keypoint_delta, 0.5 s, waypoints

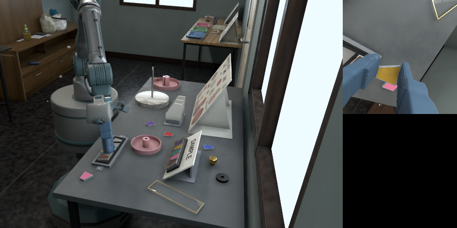R -182 557 826, 14 92 -36, 10 -37 -92, 33. Base. Camera 648, 2 45 89, 100 -5 0

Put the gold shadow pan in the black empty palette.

R498494566482499494526509531 B500500500
